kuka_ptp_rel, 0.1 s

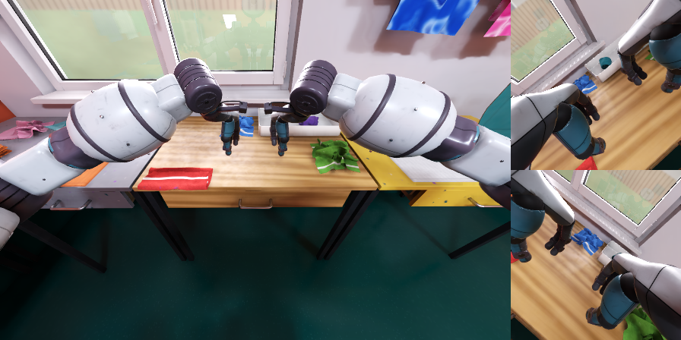R joints 114 43 -70 114 55 -83 57, 770 -82 882, 0 1 -100, 99 17 0, 40, tips 21 27 153, 30 88 154, 6 88 154. L joints 108 41 -62 113 52 -89 53, 770 87 884, -1 1 -100, -99 16 1, 40, tips 21 -28 153, 30 -88 154, 6 -88 154. Torso joints 265. Base. Head 0 42. Camera 266 0 1220, 74 0 -67, 0 -100 0

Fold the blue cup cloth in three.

R: PTP_REL {A1 0.08, A2 -0.96, A3 -0.05, A4 -1.50, A5 -0.06, A6 0.31, A7 -0.78}
R: GRIP(47.9)
R: SET_thumb({thumb_x -0.1, thumb_y -3.5, thumb_z 0.0})
R: SET_index({index_x 0.0, index_y 3.5, index_z 0.5})
R: SET_middle({middle_x 0.0, middle_y 3.4, middle_z 0.5})
L: PTP_REL {A1 -0.07, A2 0.16, A3 0.22, A4 -1.26, A5 0.27, A6 0.87, A7 -1.40}
L: GRIP(46.9)
L: SET_thumb({thumb_x -0.1, thumb_y 3.1, thumb_z 0.0})
L: SET_index({index_x 0.1, index_y -3.6, index_z -0.5})
L: SET_middle({middle_x 0.0, middle_y -3.5, middle_z 0.0})
